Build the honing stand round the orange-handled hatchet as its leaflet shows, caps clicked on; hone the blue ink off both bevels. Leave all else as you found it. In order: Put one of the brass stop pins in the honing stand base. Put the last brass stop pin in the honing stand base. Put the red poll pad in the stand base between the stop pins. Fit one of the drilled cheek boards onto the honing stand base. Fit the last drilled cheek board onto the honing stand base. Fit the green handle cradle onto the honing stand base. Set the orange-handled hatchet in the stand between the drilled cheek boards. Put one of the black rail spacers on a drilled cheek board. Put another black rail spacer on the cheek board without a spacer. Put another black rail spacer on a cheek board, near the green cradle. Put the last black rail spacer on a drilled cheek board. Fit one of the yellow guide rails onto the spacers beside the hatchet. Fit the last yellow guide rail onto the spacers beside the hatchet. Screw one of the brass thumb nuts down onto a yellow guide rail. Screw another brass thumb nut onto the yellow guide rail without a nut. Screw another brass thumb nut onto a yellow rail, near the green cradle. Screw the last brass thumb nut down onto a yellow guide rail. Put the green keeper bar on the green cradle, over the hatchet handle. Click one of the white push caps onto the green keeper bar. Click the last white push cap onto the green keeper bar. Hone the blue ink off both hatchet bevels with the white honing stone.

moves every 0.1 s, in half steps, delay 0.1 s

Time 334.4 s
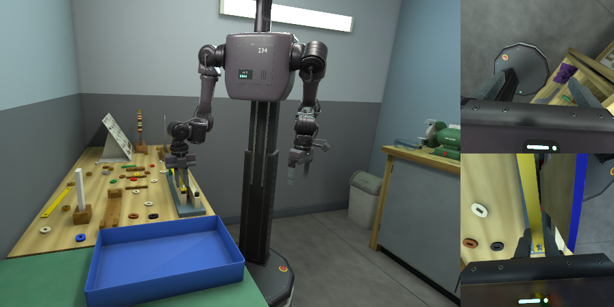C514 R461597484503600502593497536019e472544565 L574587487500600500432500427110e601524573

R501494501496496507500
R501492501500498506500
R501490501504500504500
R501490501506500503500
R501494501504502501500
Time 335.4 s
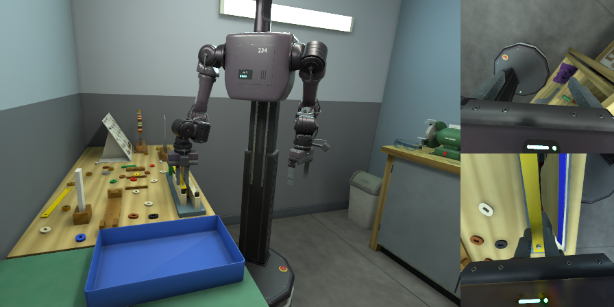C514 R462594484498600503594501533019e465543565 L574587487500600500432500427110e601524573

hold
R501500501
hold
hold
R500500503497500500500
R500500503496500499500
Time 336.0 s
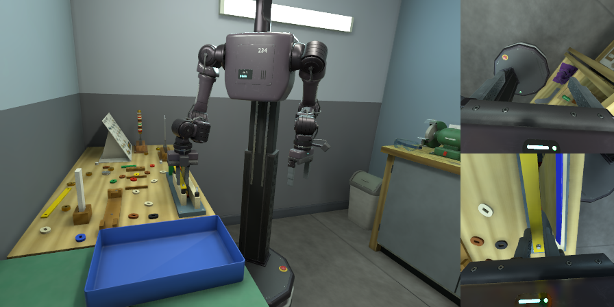C514 R462595484498600503594501533019e466543566 L574587487500600500432500427110e601524573

R500500503496500499500
R499502501496500499500
R500504500497498494500
R500504500501500493500
R497506500506500489500
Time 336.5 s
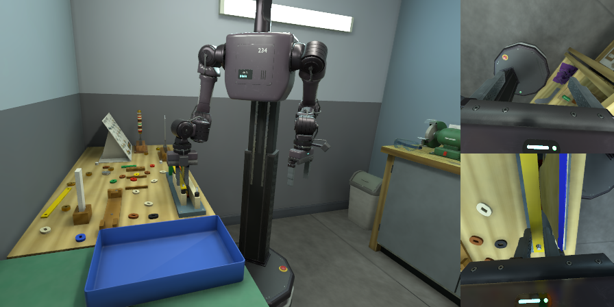C514 R462595484502600500594498533019e471544566 L574587487500600500432500427110e601524573

R497504500506498489500
R497504500
R496504501501500501500
hold
hold
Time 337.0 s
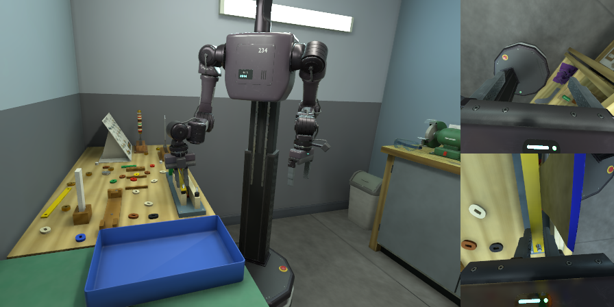C514 R462597484508600503594491533019e473544564 L574587487500600500432500427110e601524573

hold
R496502501
R496504501
R496504501
R496506501
R496508501
R496508501
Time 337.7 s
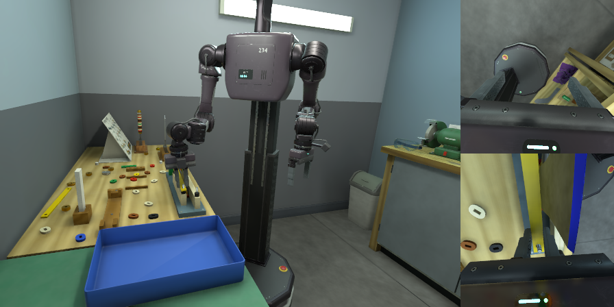C514 R462597484508600503594491533019e474544563 L574587487500600500432500427110e601524573

R496508501
R496510501
hold
R496510501
hold
hold
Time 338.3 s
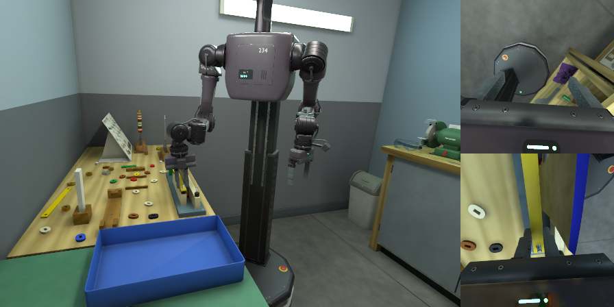C514 R462597484508600503594492533019e474544563 L574587487500600500432500427110e601524573

R496510501500500503500
R497508503499500504500
R497508503497500506500
R497506503499500507500
hold
R499504504499500504500
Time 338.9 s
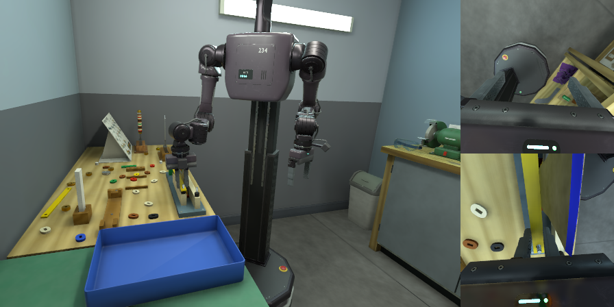C514 R462598484504600501594496533019e473544565 L574587487500600500432500427110e601524573

R500502503499500507500
R500502503497500506510
R500502503500500503508
hold
hold
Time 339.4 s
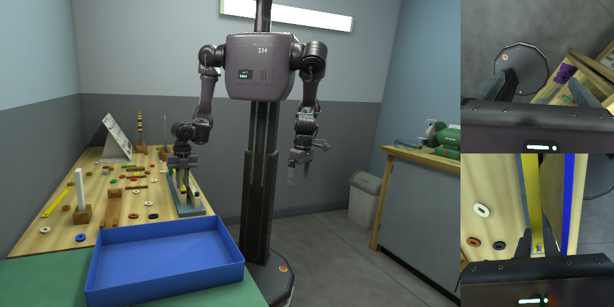C514 R462597484500600500594500533019e472544566 L574587487500600500432500427110e601524573

hold
hold
R500494503
R499474501
R494456500
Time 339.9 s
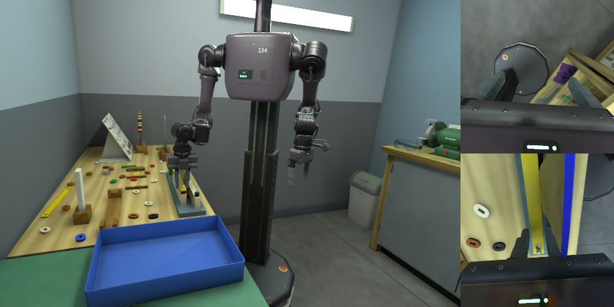C514 R462596484500600501594500533027e469544566 L574587487500600500432500427110e601524573

R480464497
R460480494500502500533
R435490488
R412496486
R401500483500502500500
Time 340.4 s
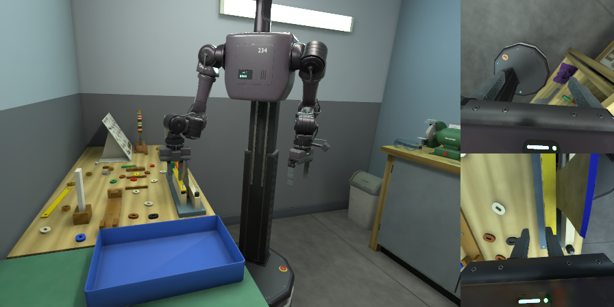C514 R450590482500600501595500532038e465543562 L574587487500600500432500427110e601524573

R395498483
R395498488
R394498495499502501500
R397498501
R395498505499502501500
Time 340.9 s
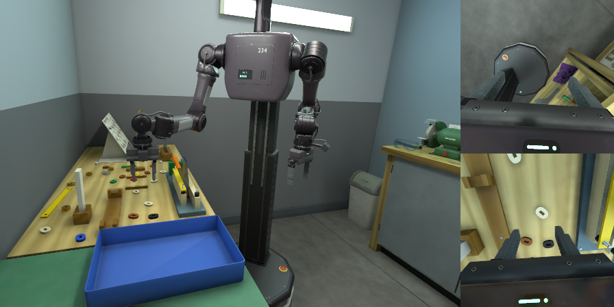C514 R418590479500600500595500531060e463541550 L574587487500600500432500427110e601524573

R395498511
R395498517500502500500
R395496519
R395492519500502503500
R401486522500502503500
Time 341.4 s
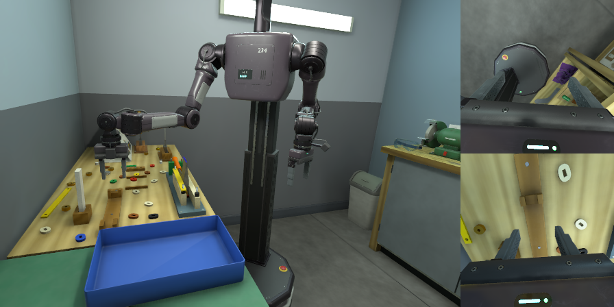C514 R392590482501600500595499530060e453534539 L574587487500600500432500427110e601524573

R402476527499502501500
R408462532499502501500
R414450535
R422438538500502503500
R429430539500504500500
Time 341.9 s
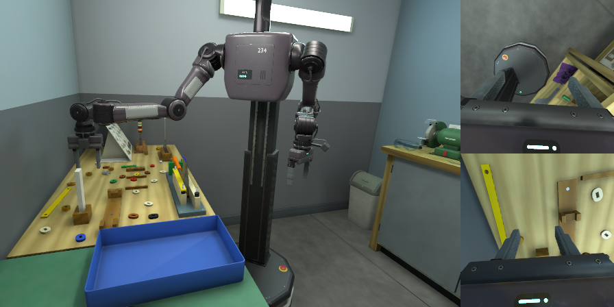C514 R363579491500600500596500528060e439524536 L574587487500600500432500427110e601524573

R433428541
R435426539
R436428538500502503500
R439430538
R452442531500502500500
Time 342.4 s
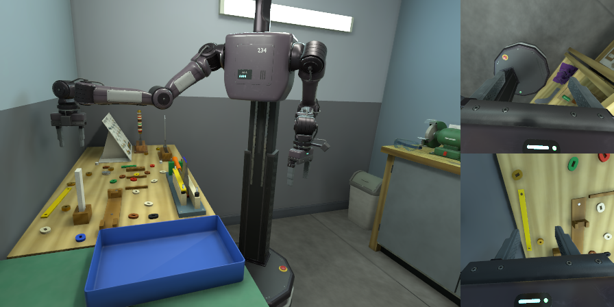C514 R344560501500600500597500526060e425512538 L574587487500600500432500427110e601524573

R466458523
R484476513
hold
hold
hold
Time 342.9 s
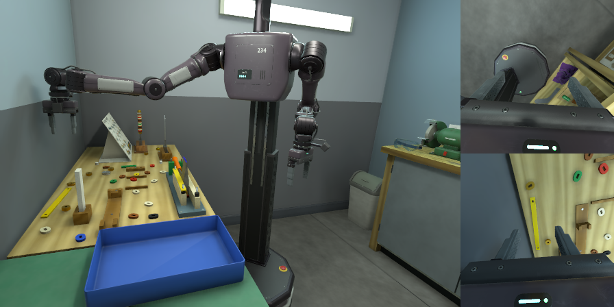C514 R339555504500600500597500525060e421506538 L574587487500600500432500427110e601524573

hold
hold
hold
R506496500
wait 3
R503500503 L503502500
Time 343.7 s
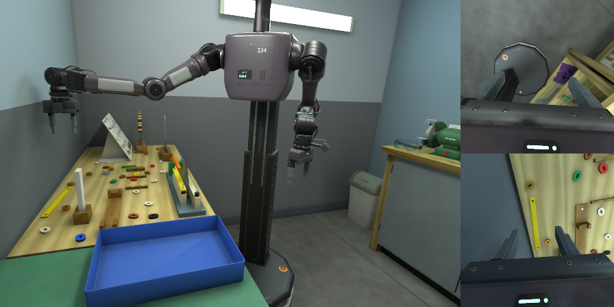C514 R340555504500600500597500525060e421507538 L574587487500600500432500427110e601524573

R503508503e500510500 L503510500e503512497
R504518501e500524500 L501522501e503526497
R504530501e499532499 L501532501e503536497
R503538500e500536497 L504540501e503540497
R503548500e500538497 L503550500e500544497
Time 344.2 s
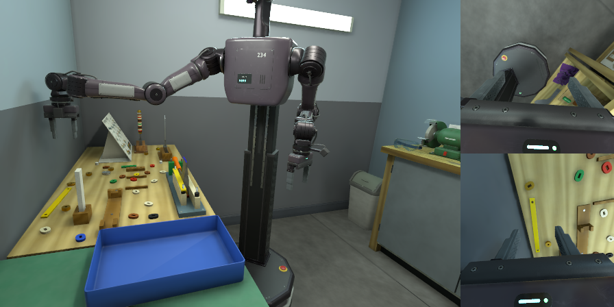C514 R340562504500600500597500525060e422514538 L574594487500600500432500427110e601531573

R504546501e500538497 L501548501e500544497
R504540501e500538497 L501542501e503542497
R504536501e499536499 L504538501e503542497
R503538503e499538499 L504540501e503542497
R503538503e499538499 L501540501e503542497
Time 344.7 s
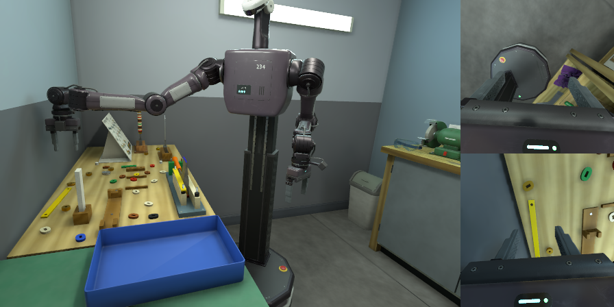C514 R340574504500600500597500525060e422525538 L574607487500600500432500427110e600542573

R503536503e499536499 L501538501e503542497
R503536500e500536497 L503540500e503542497
R503534500e499536499 L503538500e503542497
R504536501e499536499 L501538501e503542497
R504536501e499536499 L501538501e503542497
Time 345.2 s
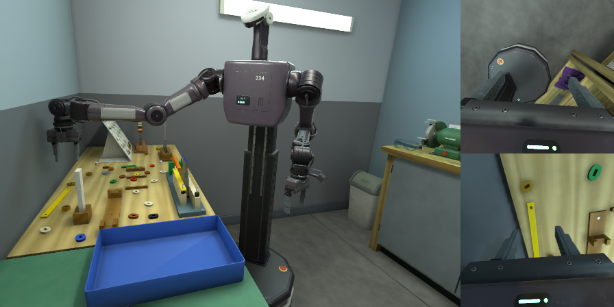C514 R340585504500600500597500525060e422536538 L574618487500600500432500427110e600553573

R504536501e499536499 L503538500e503542497
R503536500e499536499 L503540500e501542499
R501536501e499536499 L501540501e501542499
R503536503e499538499 L503538503e503542497
R503536503e499538499 L503538500e503542497
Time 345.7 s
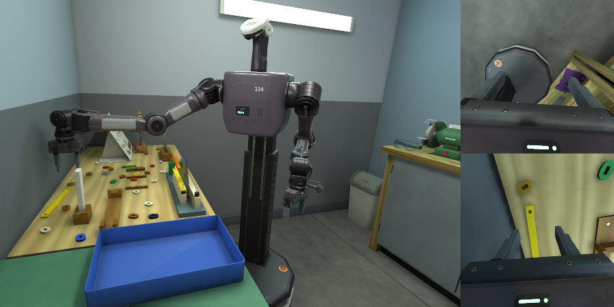C514 R340596504500600500597500525060e422547538 L574629487500600500432500427110e600564573

R504532501e499536499 L503534500e503542497
R503524500e499534499 L503526500e506540497
R503510500e499520499 L501514501e504524499
Le503508497
hold
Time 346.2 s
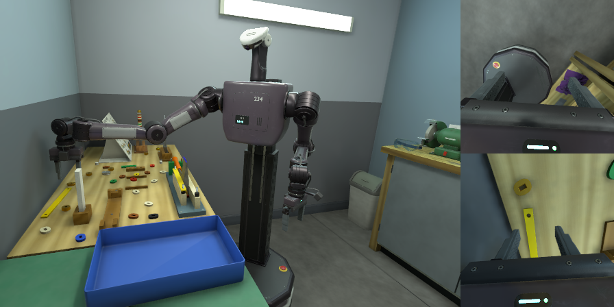C514 R340602504500600500597500525060e422555538 L574634487500600500432500427110e601572573

R503500503
hold
hold
R503520500
R503538500
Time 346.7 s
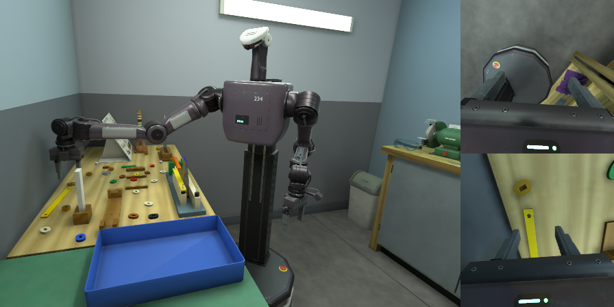C514 R340604504500600500597500525060e422555538 L574635487500600500432500427110e601571573

R504540501
R503534500
R504530501
R504524501
R503522500
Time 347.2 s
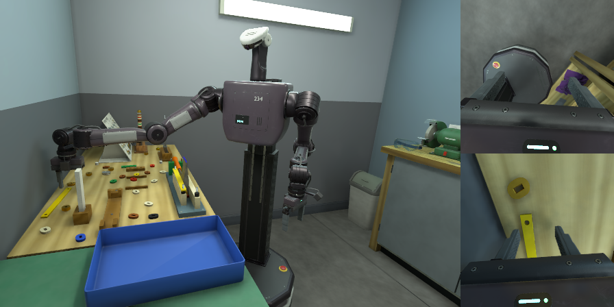C514 R340614504500600500597500525060e423555537 L574635487500600500432500427110e601571573

R503520500
hold
R503502503
R503498503501500501460
R503498503501500501460
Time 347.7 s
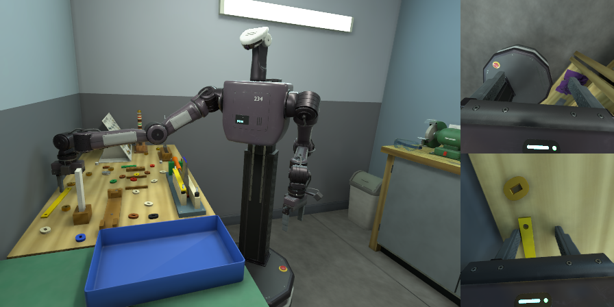C514 R340617504500600500597500525060e423555536 L574635487500600500432500427110e601571573

R503498500500500500460
hold
hold
R503498503499500501460
R503498503499500501467
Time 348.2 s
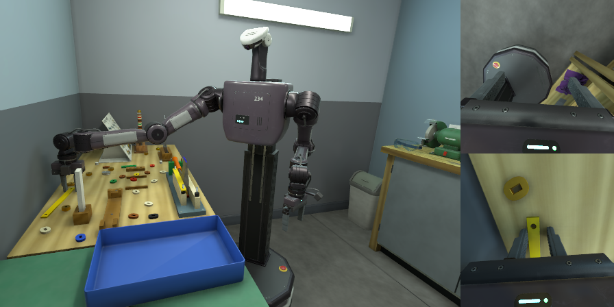C514 R340617504500600500597500525021e423555536 L574635487500600500432500427110e601571573

R503498500500500500500
hold
hold
hold
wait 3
R503476503
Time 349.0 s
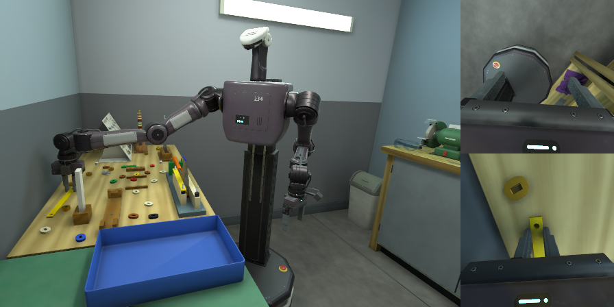C514 R340617504500600500597500525019e423555536 L574635487500600500432500427110e601571573

R503456503
R503454503
R503462503
R503476503
hold
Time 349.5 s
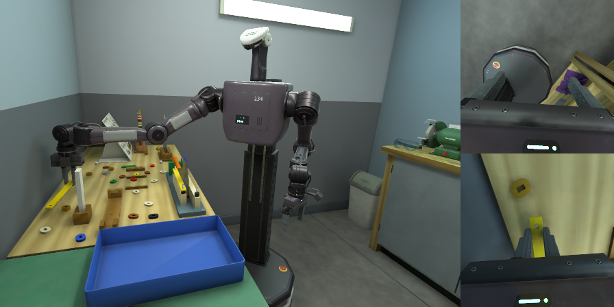C514 R340607504500600500597500525019e422555537 L574635487500600500432500427110e601571573

hold
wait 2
R503492500 L503494500
R503484500e499484499 L503486500e501488499
R503474503e499470499 L501478501e501476499
R503466503e499462499 L503470503e503468497
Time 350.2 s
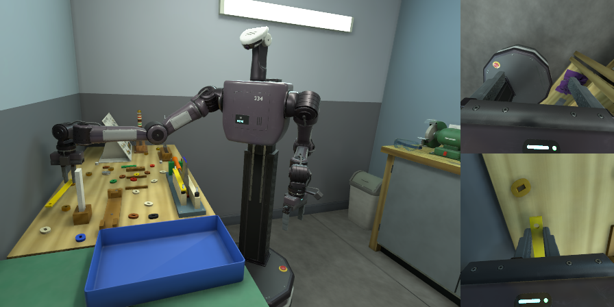C514 R340605504500600500597500525019e422552537 L574632487500600500432500427110e601569573

R504458501e499460499 L504462501e503464497
R503450500e499456499 L503452500e503462497
R503446500e497456500 L501448501e504462496
R504452501e499456499 L501454501e504462496
R503458503e499456499 L501462501e501462496
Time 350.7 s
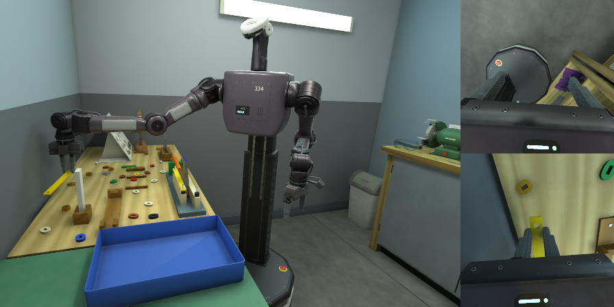C514 R340593504500600500597500525019e422542538 L574620487500600500432500427110e601558573

R504460501e499456499 L503462500e500462497
R504458501e499456499 L503460500e503462497
R504456501e499456499 L501458501e503462497
R503458503e499456499 L503460503e503462497
R501456501e499456499 L504460501e503462497
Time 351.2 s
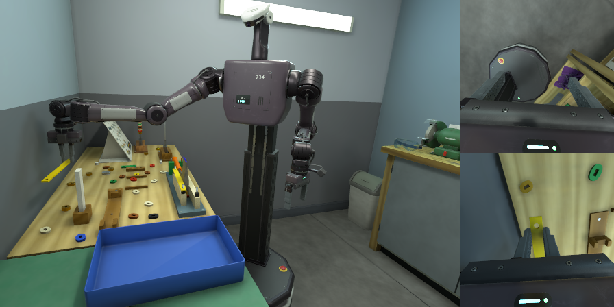C514 R340581504500600500597500525019e422530538 L574608487500600500432500427110e601546573

R503458500e499456499 L503462500e501462496
R504456501e499456499 L501460501e501460496
R504454501e499456499 L501456501e503460497
R504456501e499456499 L503458500e503462497
R504458501e499456499 L504460501e500462497
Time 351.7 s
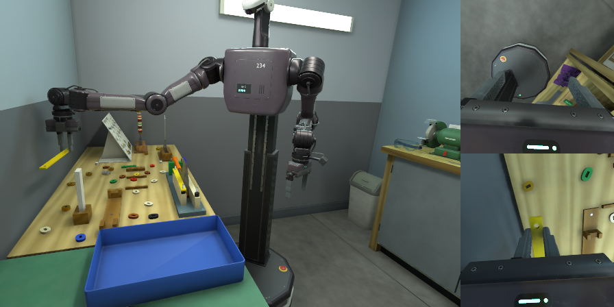C514 R340570504500600500597500525019e422519538 L574597487500600500432500427110e601535573

R503458500e499456499 L501460501e500462497
R501456501e499456499 L501460501e503462497
R503456503e499456499 L503460500e503462497
R504456501e499456499 L504458501e503462497
R504460501e500456497 L504462501e501462496
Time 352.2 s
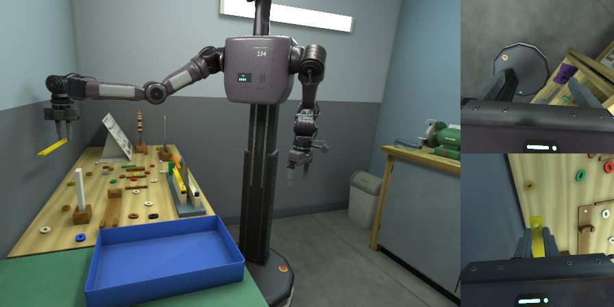C514 R340559504500600500597500525019e422508538 L574586487500600500432500427110e601524573

R504458501e499456499 L501462501e501462496
R504456501e499454499 L501460501e501462496
R504458501e497454497 L503460500e503462497
R504462501e500456497 L504464501e501462496
R504470501e500458497 L504472501e500464497
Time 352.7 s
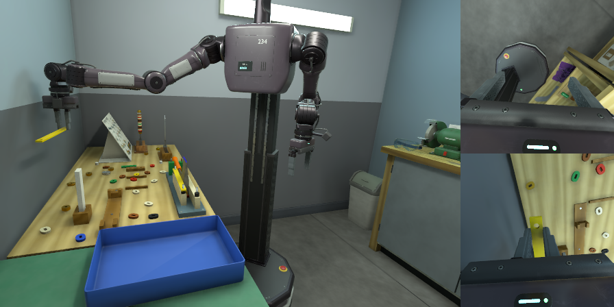C514 R340547504500600500597500525019e422496538 L574574487500600500432500427110e601512573

R503480503e499470499 L501482501e500476497
R501488501
hold
hold
hold
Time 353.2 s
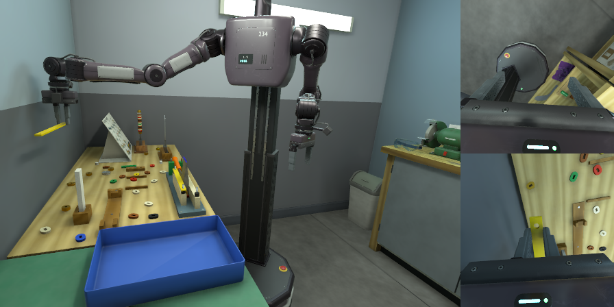C514 R340545504500600500597500525019e422493537 L574572487500600500432500427110e601509573

L504498501
R507496501
R520496492500492500500
R537498480500480500500
R554496469500470500500
R564496462500464500500
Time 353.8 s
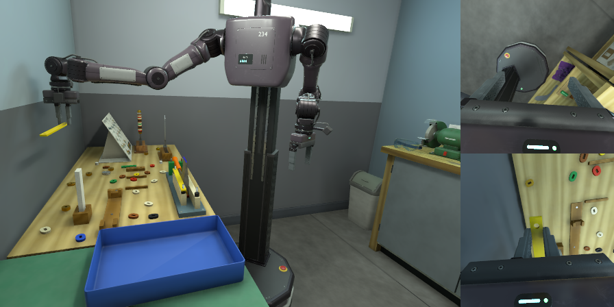C514 R345545501500600500594500535019e427499538 L574572487500600500432500427110e600509573

R567496459500462500500
R567498459500464500500
R565498461499464499500
R567498462499462499500
R565498461500462500500
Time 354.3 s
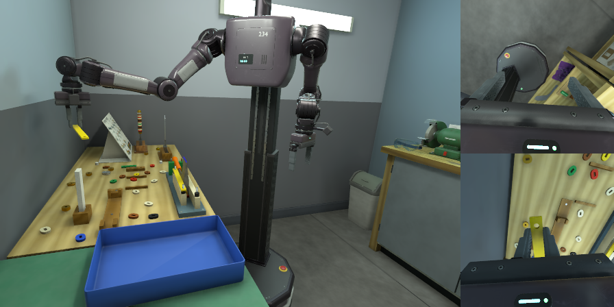C514 R364545489500600500573501568019e436509539 L574572487500600500432500427110e601509573

R567498459501462499500
R567496459500462500500
R567496459500462500500
R565498461500464500500
R565498461499464499500
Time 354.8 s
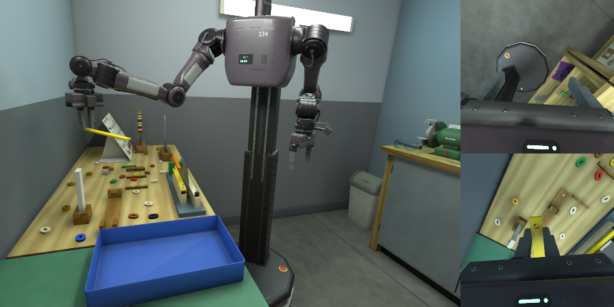C514 R380545478499600500547500588019e444514538 L574572487500600500432500427110e601509573

R567498459499462499500
R568498461500462500500
R568502463500462500500
R565506466500462500500
R565510469500464500500
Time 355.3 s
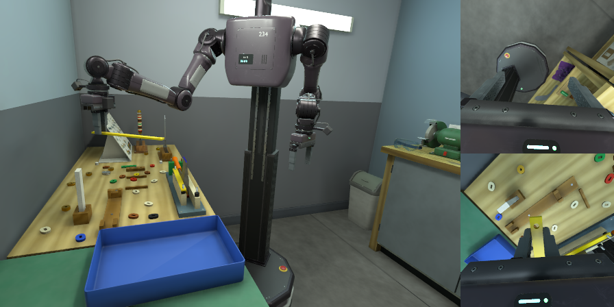C514 R398546467499600500512500599019e451517536 L574572487500600500432500427110e601509573

R565516472500464500500
R565520475499462499500
R562524478499462499500
R564530482500462500500
R564534485500462500500
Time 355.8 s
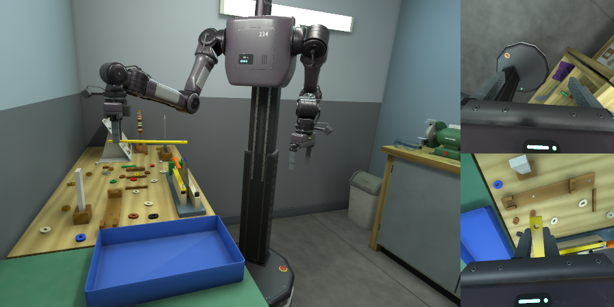C514 R415552460500600499476500597019e460520536 L574572487500600500432500427110e601509573

R562536486500464500500
R564538488500464500500
R564540488500462500500
R564540488499462499500
R562540489499462499500
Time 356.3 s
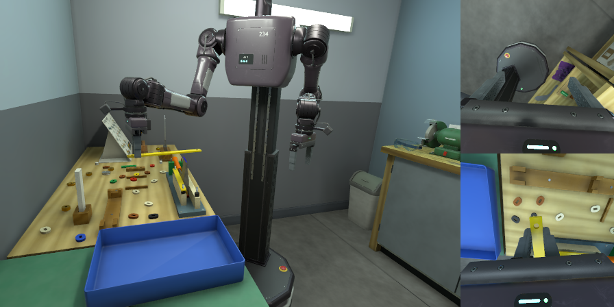C514 R433563455499600500443500582019e468523538 L574572487500600500432500427110e601509573

R562540489500462500500
R564540488500464500500
R564540488501464499500
R562540489500462500500
R562538489499462499500
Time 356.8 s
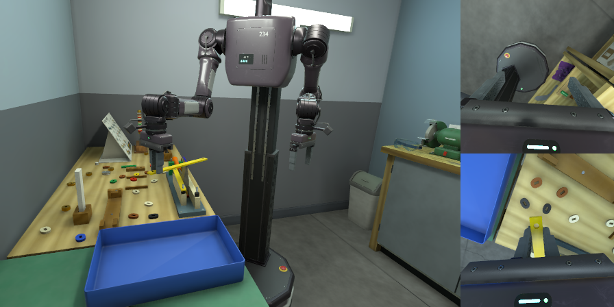C514 R450574451500600500418500557019e474525539 L574572487500600500432500427110e601509573

R561538490499462499500
R557534492500462500500
R550528499500464500500
R542522503500464500500
R547522519500462500500
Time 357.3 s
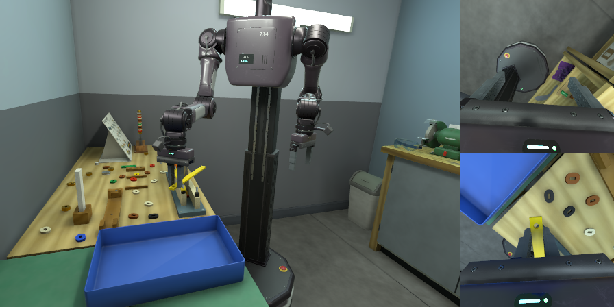C514 R465584449500600500403500524019e477525539 L574572487500600500432500427110e601509573

R555522536500462500500
R554516551499464499500
R546506561500464500500
R539502565500462500500
R534500565501464499500
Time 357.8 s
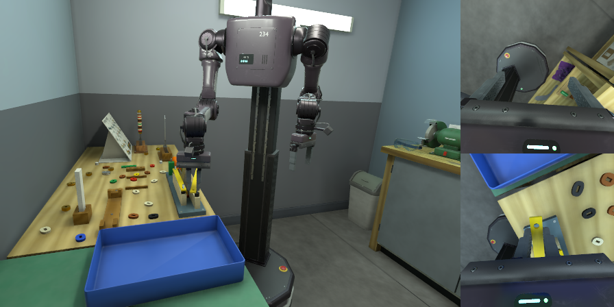C514 R479588461500600499401500488019e479529553 L574572487500600500432500427110e601509573

R528500557501470499500
R520500543500478500500
R511500525500488500500
hold
hold
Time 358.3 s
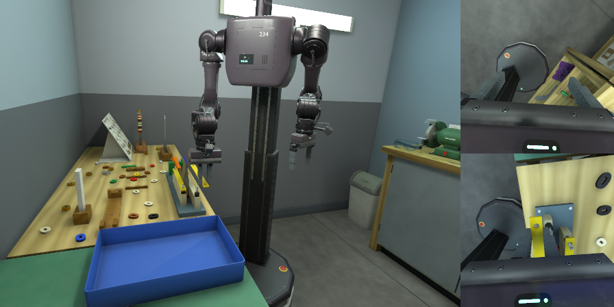C514 R485588472500600499406500467019e481530562 L574572487500600500432500427110e601509573

R500498500501500501500
hold
hold
hold
hold
hold
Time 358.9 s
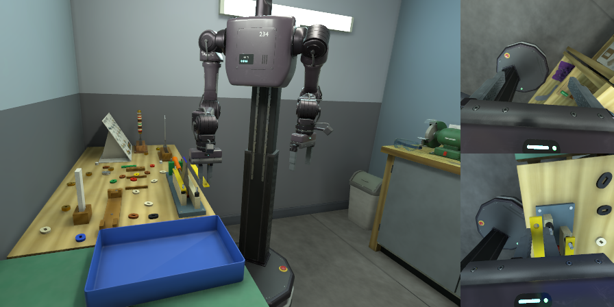C514 R485588472500600500406500467019e481530561 L574572487500600500432500427110e601509573

R497500503
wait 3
R497500503
R494500506
R493502507
R490502507
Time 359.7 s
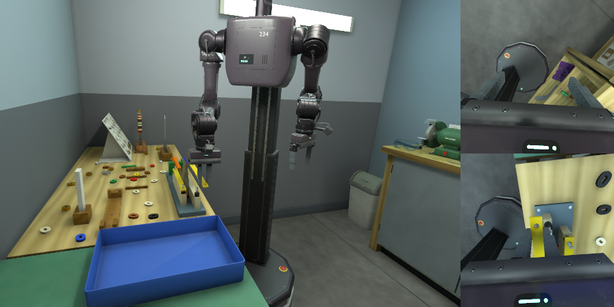C514 R483589473500600500406500467019e480530562 L574572487500600500432500427110e601509573

R490502507
R490502507
R490502507
R490502507500498500500
R491502506
